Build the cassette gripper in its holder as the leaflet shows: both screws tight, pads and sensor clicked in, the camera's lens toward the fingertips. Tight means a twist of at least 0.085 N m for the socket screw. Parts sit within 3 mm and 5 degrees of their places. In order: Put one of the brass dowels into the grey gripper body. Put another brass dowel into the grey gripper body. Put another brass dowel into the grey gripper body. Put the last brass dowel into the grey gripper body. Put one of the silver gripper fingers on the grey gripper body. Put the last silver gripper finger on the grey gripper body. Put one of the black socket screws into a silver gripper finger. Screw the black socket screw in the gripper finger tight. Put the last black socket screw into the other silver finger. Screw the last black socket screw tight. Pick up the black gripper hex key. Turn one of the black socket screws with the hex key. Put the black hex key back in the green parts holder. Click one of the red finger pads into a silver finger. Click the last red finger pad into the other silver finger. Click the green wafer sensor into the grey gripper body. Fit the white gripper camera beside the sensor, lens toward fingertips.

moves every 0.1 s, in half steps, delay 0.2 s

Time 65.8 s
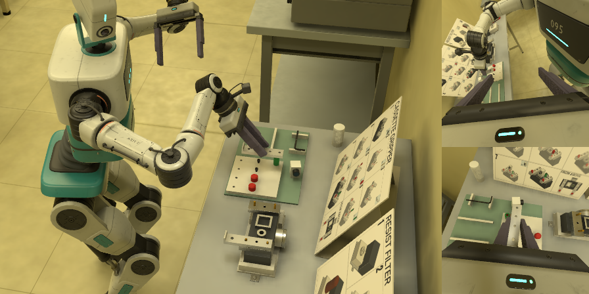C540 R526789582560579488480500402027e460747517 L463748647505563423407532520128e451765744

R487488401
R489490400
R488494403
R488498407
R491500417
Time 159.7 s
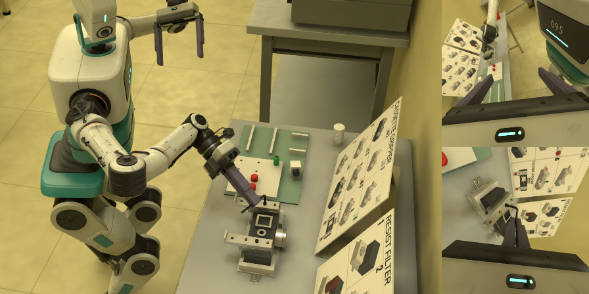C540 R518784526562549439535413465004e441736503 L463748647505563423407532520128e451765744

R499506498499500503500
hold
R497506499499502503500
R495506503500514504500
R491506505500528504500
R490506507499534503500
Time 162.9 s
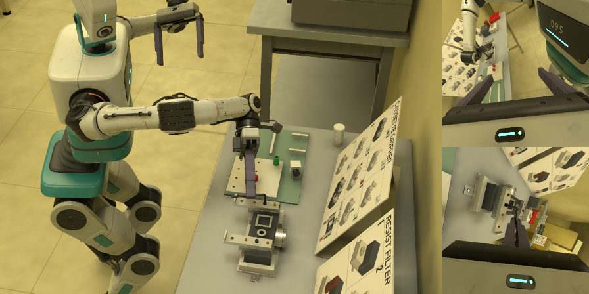C540 R514783532502550413506413450004e468718539 L463748647505563423407532520128e451765744

R503476453500458500500
R504482433500440500500
R502490434500436500500
R503496440500442500500
R504500446500448500500
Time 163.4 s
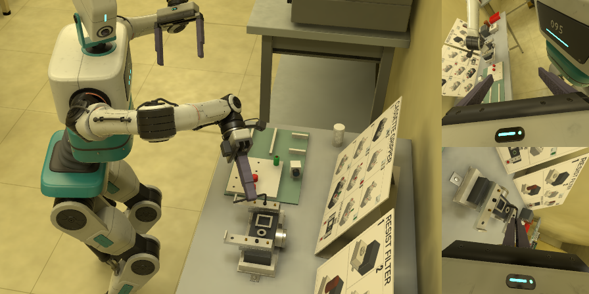C540 R515777520534550420524413456004e448714515 L463748647505563423407532520128e451765744

R503502453500456500500
R502502461500460500500
R502502461500462500500
R503506458499460498500e389670485
R504512446497456499500e387644509
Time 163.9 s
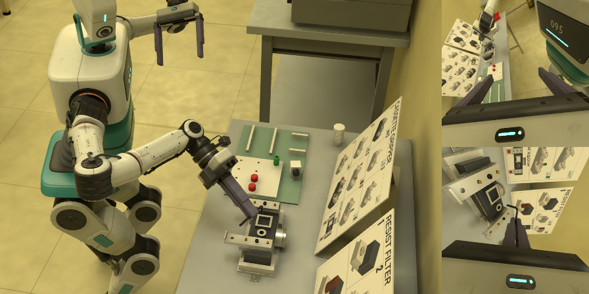C540 R516777507565551444542414471004e413745493 L463748647505563422407532520128e451765744

R500512435497456499500e396596520
R499510446499468498500e430548518
R500510466497484499500e467522510
R501510484497494499500e485512506
R501510493500498500500
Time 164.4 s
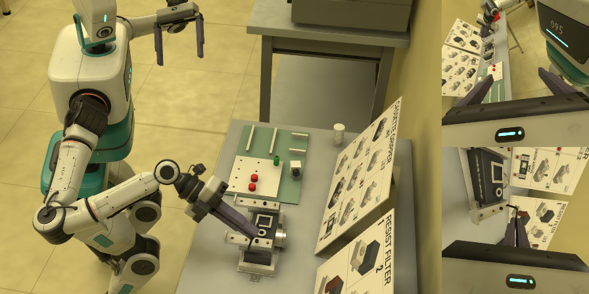C540 R516779493581550470548413487004e392769497 L463748647505563423407532520128e451765744

R500508496
hold
R500504500
hold
hold
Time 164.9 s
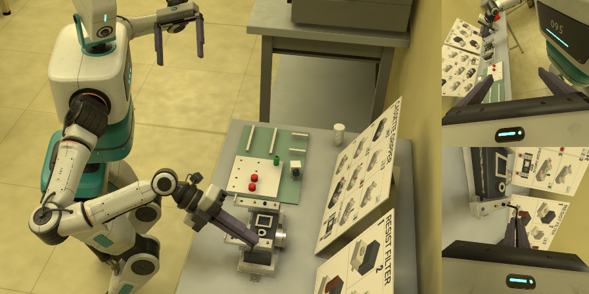C540 R516781492582550471549413489004e390769497 L463748647505563423407532520128e451765744

hold
hold
R497506499499498498500
R495512498498496496500
R496510497
R499506498
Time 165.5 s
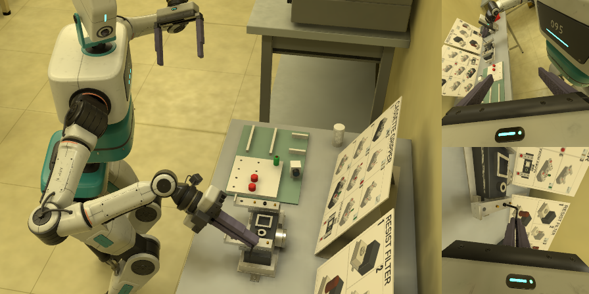C540 R516783491583548472548413490004e389771498 L463748647505563423407532520128e451765744

hold
R501502497
R503502496
R505502497
R504502500
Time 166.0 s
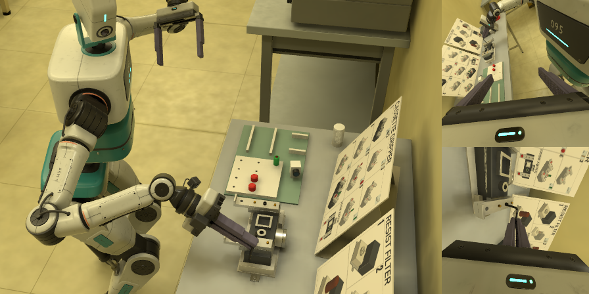C540 R516783491583548472547412490004e388771498 L463748647505563423407532520128e451765744

R503502501
R502502504
R500502504
hold
R498502501
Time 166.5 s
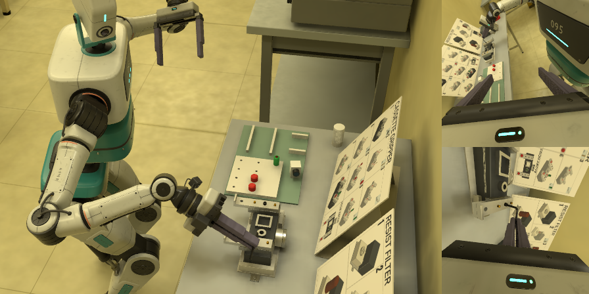C540 R516784491583548472547412490004e389770498 L463748647505563423407532520128e451765744

hold
R499504498500502500500
R496506500501514502500
R491508500501524502500
R493506499501518502500e514482493
R497506499501508502500
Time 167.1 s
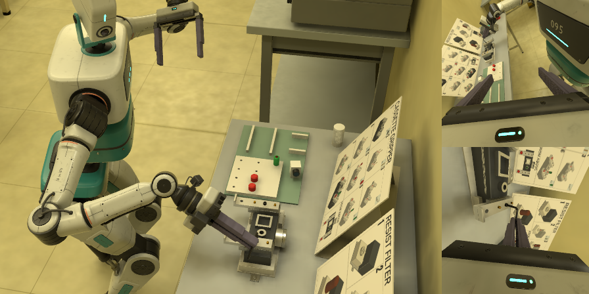C540 R515784491580547464545412485004e391769497 L463748647505563423407532520128e451765744

hold
R499504498
hold
hold
R494504501498516501500e522472491
R488502502499532503500e544444482
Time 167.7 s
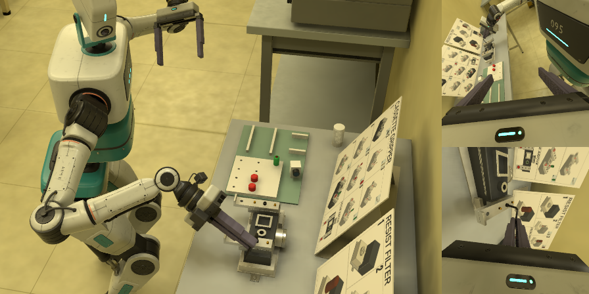C540 R515784491579548461545412483004e391768497 L463748647505563423407532520128e451765744

R488502504501536502500e562436484
R488502504501536502500e568434487
R488502504500536500500e576432495
R489502506500536500500e578440503
R491502505501524502500
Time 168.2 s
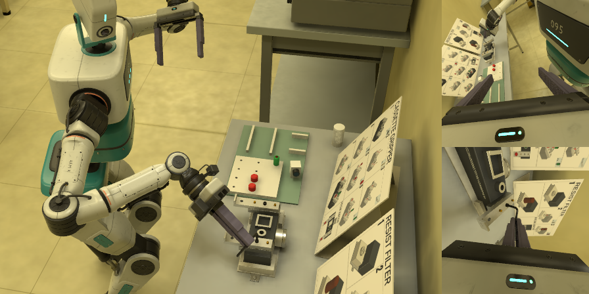C540 R512784493564548440539412471004e407751493 L463748647505563423407532520128e451765744

R495502503503512501500
hold
hold
R496502505500518500500
R492502506500530500500e572460517
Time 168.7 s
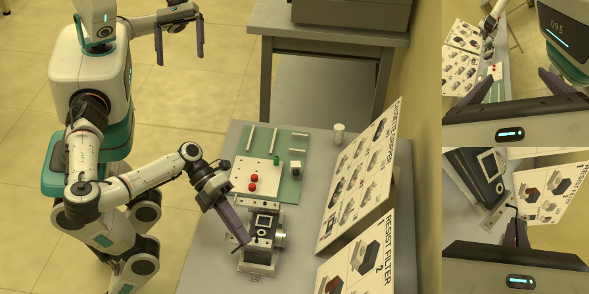C540 R511784493555548432534412466004e414746494 L463748647505563423407532520128e451765744

R494502505503524501500e553474515
R496502505503512501500e523492506
hold
hold
R498502501502502499500
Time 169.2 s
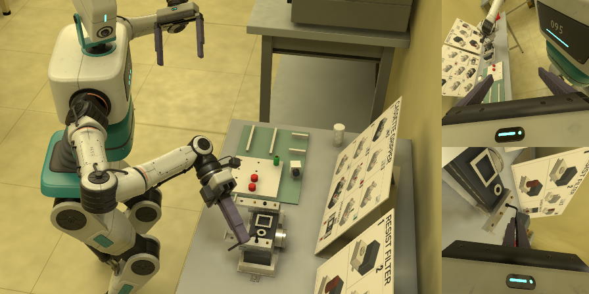C540 R510784494544548424529412462004e425741496 L463748647505563423407532520128e451765744

hold
R499502503502504499500
R497502506502518499500
R493502508502530499500
R495502507502524499500
R497502506502512499500
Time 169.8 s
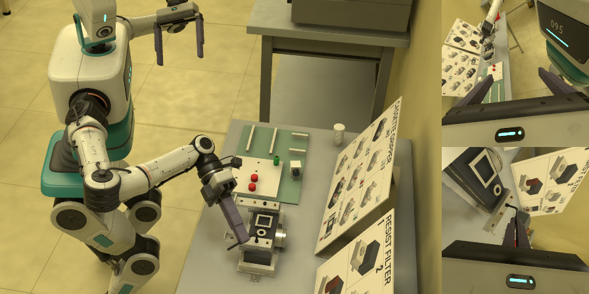C540 R509784495537547420525412460004e432738499 L463748647505563423407532520128e451765744

hold
R499502503
hold
hold
R504500498501488502500
R506498495500478504500
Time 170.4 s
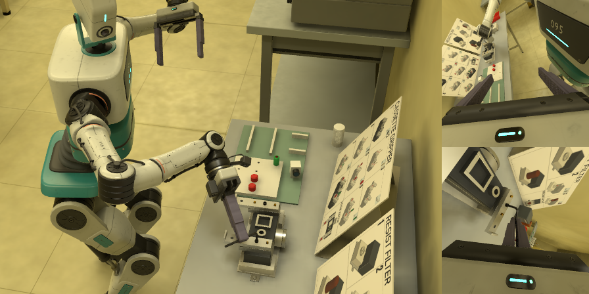C540 R509784495531547417522412458004e435737500 L463748647505563423407532520128e451765744

R506496495501482502500
R504492498
R503488501
R501486502500502500500
R504484512504508503500
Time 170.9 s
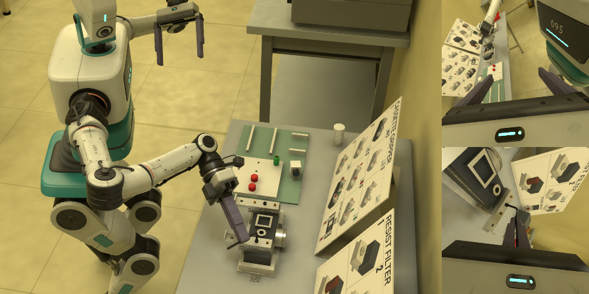C540 R510783495539548422528413461004e428739497 L463748647505563423407532520128e451765744

R511482526510516506500
R520488553520534512500e594448555
R528498576530550514500e620442584
R533502593536558513500e616442602
R534508600539560509500e600452610
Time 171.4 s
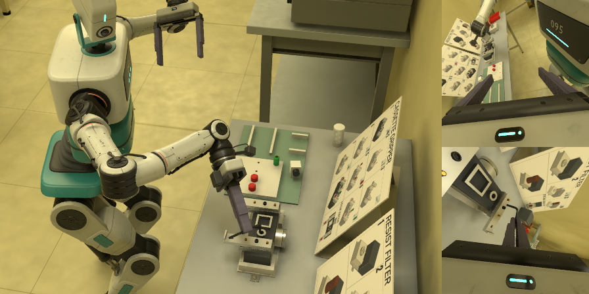C540 R513780503520559422524420446004e447729509 L463748647505563423407532520128e451765744

R534508602542560503500e580466607
R537510602544562498500e565494595
R537512602543562491500e555516580
R537516602541562488500
R537516602538562482500
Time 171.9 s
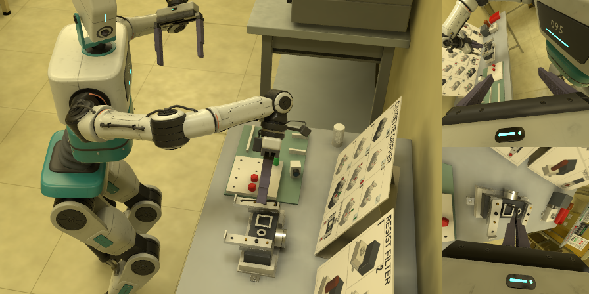C540 R523782531477585452484449416004e470724537 L463748647505563423407532520128e451765744

R537516602536562479500
R538518604534562474500
R540520603530564471500
R540520603526562468500
R539520601523560466500
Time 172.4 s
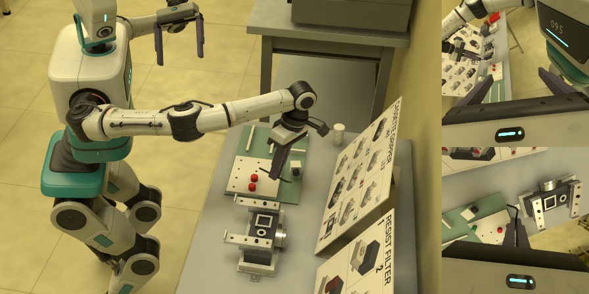C540 R533787560482598499430486430004e473729542 L463748647505563423407532520128e451765744

R536520601519558463500
R535522599515554463500
R535524594509550466500
R534526593508548467500
R532528592504544469500
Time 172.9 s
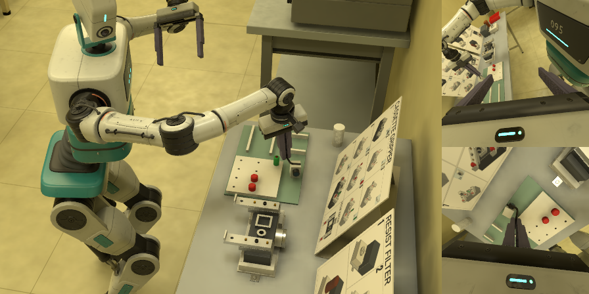C540 R544793588519597516405522479004e470730535 L463748647505563423407532520128e451765744

R530530588500540470500
R529534582499532476500
R526536572498524483500
R519532551497512490500
R511526530500504496500
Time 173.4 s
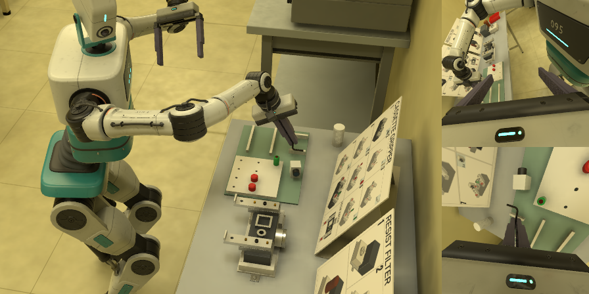C540 R552802612547588505412546514004e477730552 L463748647505563423407532520128e451765744

R507518514
R503514505
R501510502
hold
R500500500
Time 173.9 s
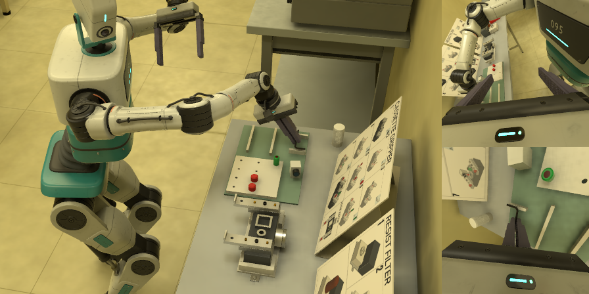C540 R555808619550587503414549517004e479733557 L463748647505563423407532520128e451765744

hold
hold
R500500500500500500514
R500500500500500500510
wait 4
R496492500
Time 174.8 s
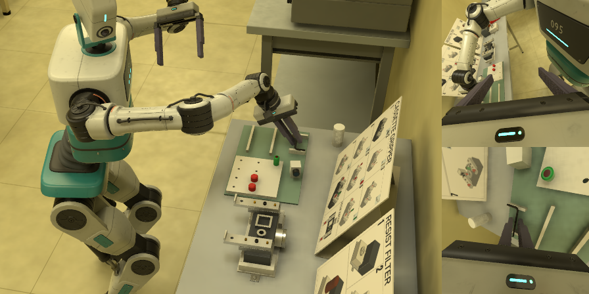C540 R555808619550587503414549517014e479733557 L463748647505563423407532520128e451765744

R486478498498498501500
R470464486494488505500
R454460463484470513500
R444464444475452517500
R440474432467442519500
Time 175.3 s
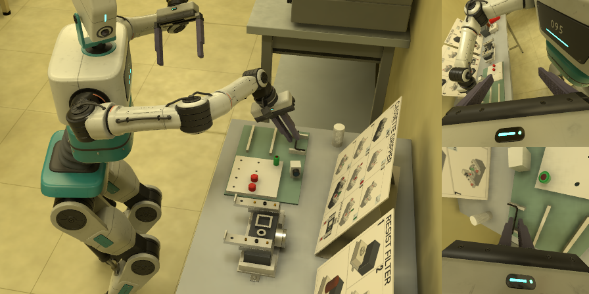C540 R550802617547588503412547509014e477729552 L463748647505563423407532520128e451765744

R439482426464438517500
R440488423462438513500
R443492421458438506516e468474451
R443494421458438501500
R444498418458438497500
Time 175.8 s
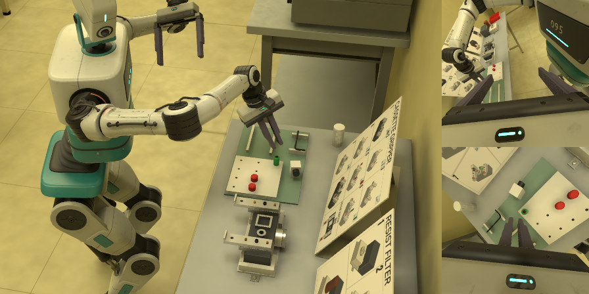C540 R534796597535593495419528448014e469722536 L463748647505563423407532520128e451765744

R445502416461440491500
R450504420466446486500
R458508427473454487500
R468512442481466490500e445516441
R480514461490482494500
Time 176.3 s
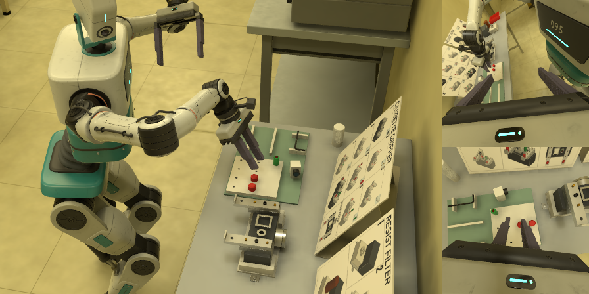C540 R519796575549586486463506407030e453723516 L463748647505563423407532520128e451765744

R490514476495494498500
R497512486
R499510494
R501506497500500500500
hold
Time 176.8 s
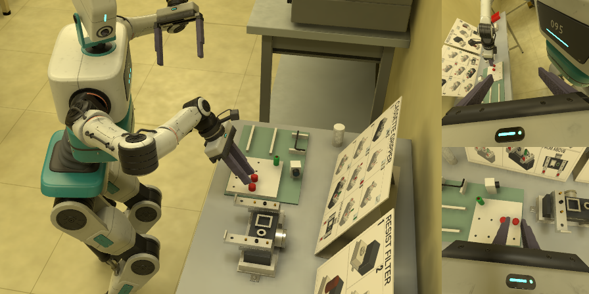C540 R515799567555583486476500403030e447725510 L463748647505563423407532520128e451765744

hold
hold
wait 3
R507516496
R513528495
R514530497
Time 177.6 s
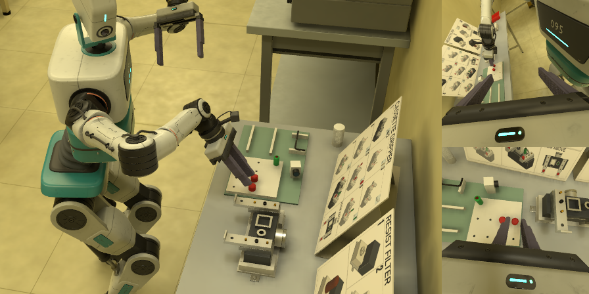C540 R516801566555582486476500403030e448726510 L463748647505563423407532520128e451765744

R511524499
R506514499
hold
R500502500
R500500500500500500470
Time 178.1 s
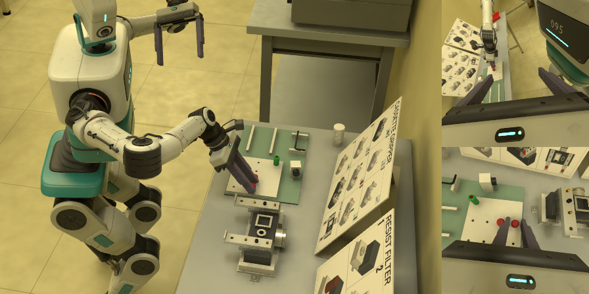C540 R518807566555583486476500403030e450728511 L463748647505563423407532520128e451765744

hold
hold
R500500500
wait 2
R500498500
R500486500
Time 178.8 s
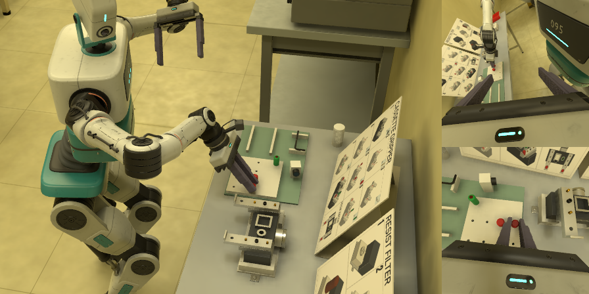C540 R518807566555583486476500403020e450729511 L463748647505563423407532520128e451765744

R499470498
R496452488e480484492
R493440474500502500500e464478483
R488436450501506502500e448494468
R483438423501510502500e433514458
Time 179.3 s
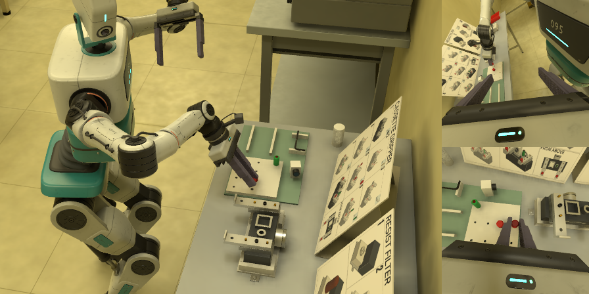C540 R518797563555582486475500403020e445725508 L463748647505563423407532520128e451765744

R480448409500510500500e428528456
R477460404497510499500e427538459
R477470399498512501500e430546464
R476478397498512501500
R475484396498512501500
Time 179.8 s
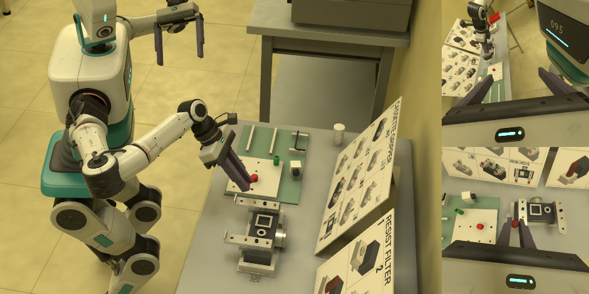C540 R512783538553583482466500406020e424734497 L463748647505563423407532520128e451765744

R475492396498512501500
R476500397500510500500
R478508405499508498500
R484516430497506499500
R490518455e481530503
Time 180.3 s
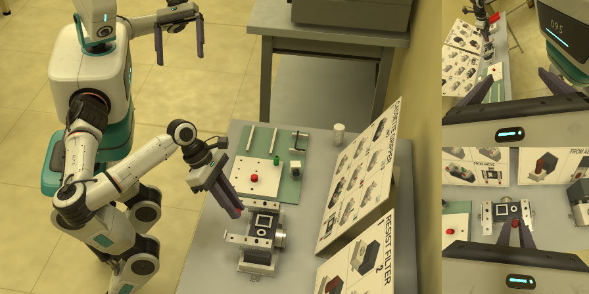C540 R505782511551583477458501409020e407750493 L463748647505563423407532520128e451765744

R495516478498502501500
R497512490
R498510496
R500506500
hold
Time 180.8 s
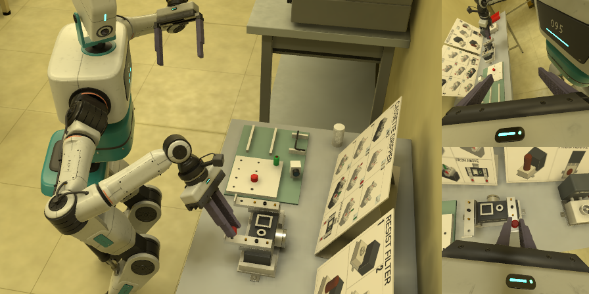C540 R503786504550583475457500410020e404755493 L463748647505563423407532520128e451765744

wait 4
R500502500
R499504503
R499508503
R500510500
R500512500
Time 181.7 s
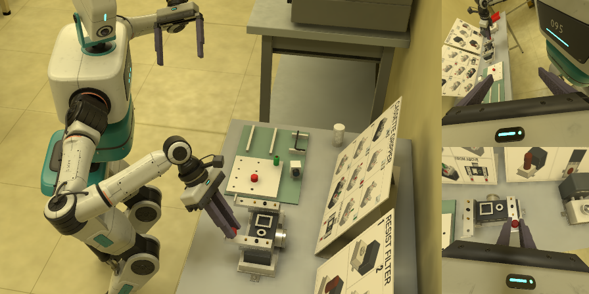C540 R503787504551583475457500410020e403756493 L463748647505563423407532520128e451765744

R500512500
R500512500
R500514500
R500518500
R500520500
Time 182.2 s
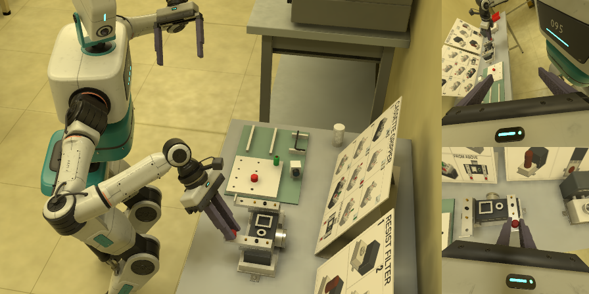C540 R503789504551582475457500410020e403756493 L463748647505563423407532520128e451765744

R500516500
R500506500
R500500500
R500498500
hold
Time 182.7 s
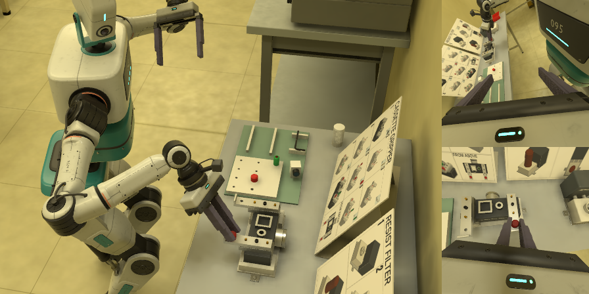C540 R503790504551582475457500410020e402756493 L463748647505563423407532520128e451765744

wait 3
R500496500
hold
hold
R500496500500500500515
R500496500500500500510
hold
hold
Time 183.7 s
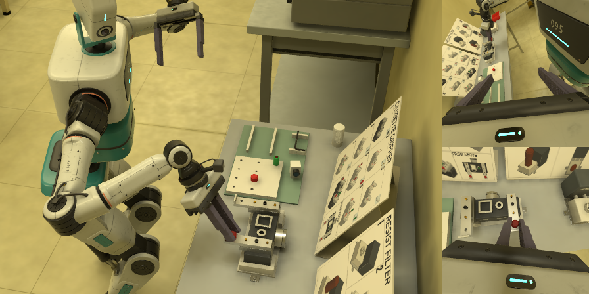C540 R503790504550583476457500410020e403756493 L463748647505563423407532520128e451765744

hold
hold
R496494502
R489478506
R486466521500498500500
R492468554500490500500
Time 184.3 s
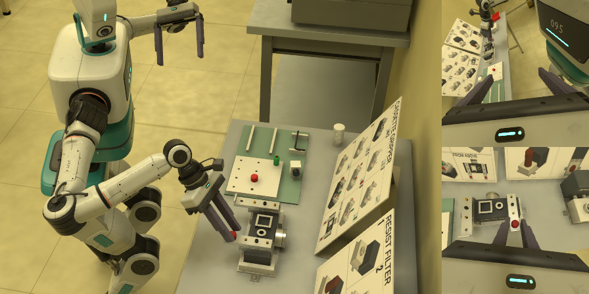C540 R503788505550583476457500410030e403756493 L463748647505563423407532520128e451765744

R501478585500482500500
R509490601500476500500
R513500608500474500500
R517508611500474500500
R518514610502476499500
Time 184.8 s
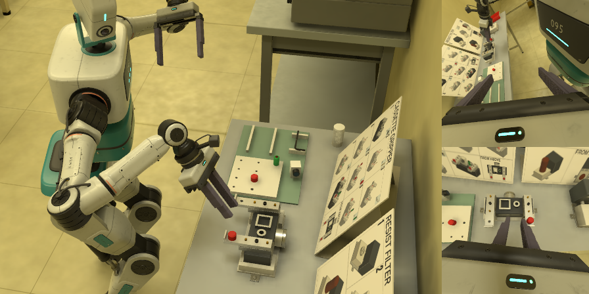C540 R502782524554582483470500404030e410748493 L463748647505563423407532520128e451765744

R520518609502476499500
R524520607500476500500e566438522
R527526605501476502500e573438532
R529530600502480499500e573448537
R530540593502482499500e576464542
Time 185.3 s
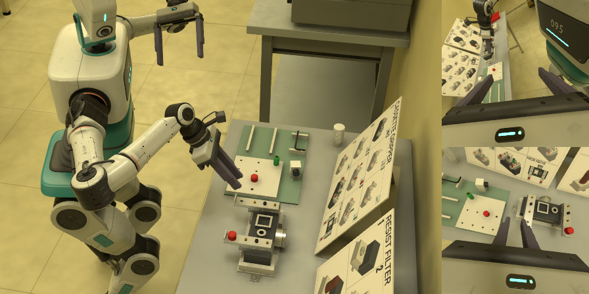C540 R508787555556583495493499400030e428731498 L463748647505563423407532520128e451765744

R531542577502486499500e569478543
R527538552e551488532
R519530528e530494518
R513520511
R508512503
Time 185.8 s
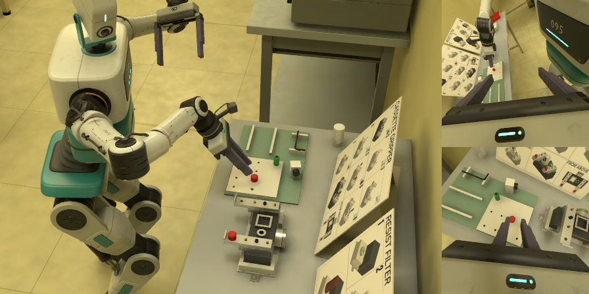C540 R516797575556583502504499400030e445725509 L463748647505563423407532520128e451765744

R506508499
hold
hold
R500500500
hold
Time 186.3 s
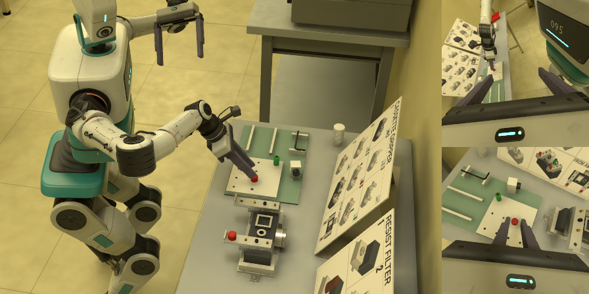C540 R517800576557582502504500400030e446726509 L463748647505563423407532520128e451765744

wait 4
R500502500
hold
hold
hold
R505514502
R512526501
R513528500
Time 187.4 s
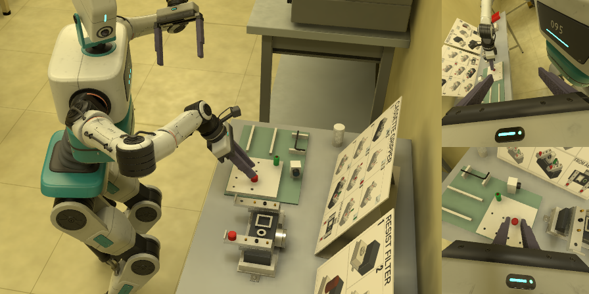C540 R518801576557582502504500400030e447726510 L463748647505563423407532520128e451765744

R512524501
R507514501e505518497
R503506501e501520493
hold
hold
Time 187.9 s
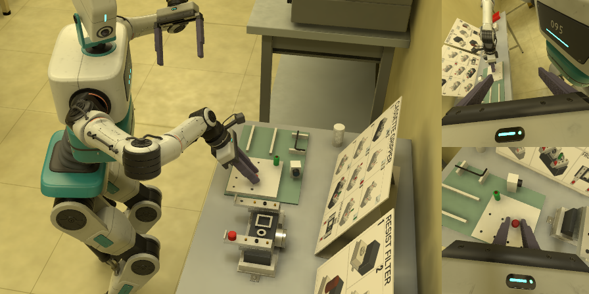C540 R520807576557582502505500400030e449730510 L463748647505563423407532520128e451765744

hold
R500500500500500500470
hold
hold
hold
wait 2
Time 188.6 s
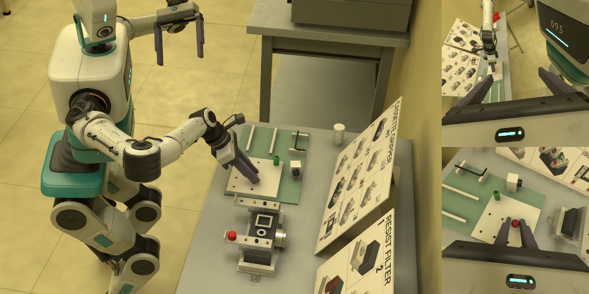C540 R520807576557582502504500400020e449730510 L463748647505563423407532520128e451765744

R500492500
R500478500
R499462494
R496448484500502500500
R491438464500506500500
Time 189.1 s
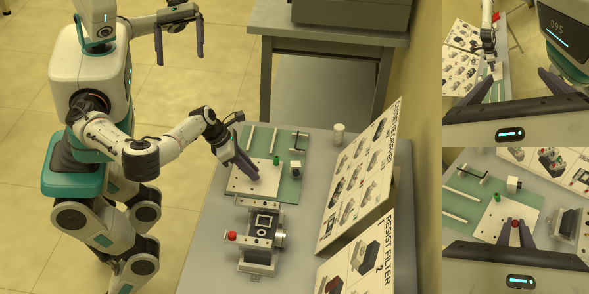C540 R520802576557582502504500400020e448729509 L463748647505563423407532520128e451765744

R483436437500512500500
R477446417500514500500e433510462
R476458406498516501500e431522462
R475470405499516503500e433532467
R476482406500516500500
